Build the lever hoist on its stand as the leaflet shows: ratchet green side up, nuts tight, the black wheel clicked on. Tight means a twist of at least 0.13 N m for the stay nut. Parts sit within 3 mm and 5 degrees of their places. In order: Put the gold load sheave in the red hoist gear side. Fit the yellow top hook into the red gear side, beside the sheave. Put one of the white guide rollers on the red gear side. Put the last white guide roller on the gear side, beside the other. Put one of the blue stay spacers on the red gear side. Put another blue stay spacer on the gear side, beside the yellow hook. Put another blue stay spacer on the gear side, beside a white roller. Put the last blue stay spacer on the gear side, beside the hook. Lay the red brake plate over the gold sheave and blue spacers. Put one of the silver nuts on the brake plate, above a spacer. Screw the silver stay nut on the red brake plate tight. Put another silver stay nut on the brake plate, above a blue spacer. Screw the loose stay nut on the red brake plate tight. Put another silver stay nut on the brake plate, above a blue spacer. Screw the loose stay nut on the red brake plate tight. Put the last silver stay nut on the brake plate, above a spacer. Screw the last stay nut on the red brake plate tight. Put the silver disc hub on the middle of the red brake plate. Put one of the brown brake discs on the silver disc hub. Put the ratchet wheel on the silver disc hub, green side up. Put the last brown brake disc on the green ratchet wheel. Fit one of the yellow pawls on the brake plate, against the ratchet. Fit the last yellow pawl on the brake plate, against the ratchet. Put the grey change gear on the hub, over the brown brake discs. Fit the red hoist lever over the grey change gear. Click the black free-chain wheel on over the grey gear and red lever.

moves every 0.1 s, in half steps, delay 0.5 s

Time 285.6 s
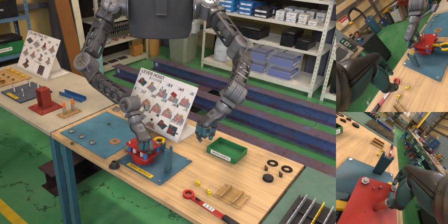C528 R474721564499600500560501420013t518527606i517567608m506543570r490540562e400649646 L538686541500600500593500537016t515475625i515430625m506457574r490460566e584621632

R504496498500424498500
R502498500500426498500
R502500500500434500500t500505500i500495500
R502500500498454502500
R500500500500478502500i500495500
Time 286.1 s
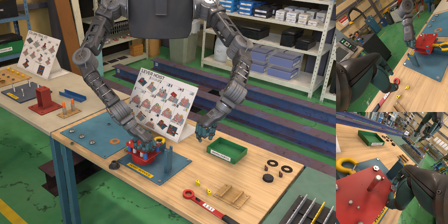C528 R475720564499600500596501472013t517527606i517567608m506543574r490540566e402640636 L538686541500600500593500537016t515475625i515430625m506457574r490460566e584621632

R498500500500498500500i501495500
R498502500500518500500t500501500i500499500
R498502500500552502500e432514527
R496502500500582502500t500500499i500497498
R496500502500590500500t501503498i501493497m500500497r500501498
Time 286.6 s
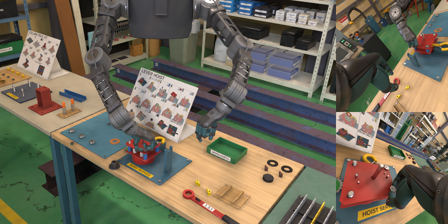C528 R475720563500600500597500524007t517531606i518563608m506543574r490540566e419637629 L539686541500600500593500537016t515475625i515430625m506457574r490460566e584621632

R496502502500582498500t501505497i502490495r500500497e436516540
R496500502500576498500m500500497r500500497e458526544
R496500502500574498500t501506498m500500497r500500497
R496500504500574498500m500500497r500500497
R498500504500574498500i502490495m500500497r500500497
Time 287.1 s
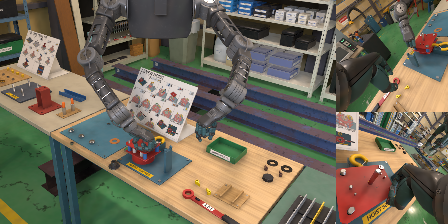C528 R475720563499600500599501486006t517532606i518562608m506544574r490540566e409638632 L538686541500600500593500536016t515475625i515430625m506457574r490460566e584621632

R498500504498576500500m500500497r500500497
R498500504498586500500m500500497r500501497
R500500504500600500500
R500500502500602500500m500500497r500501498
R500500502498590500500
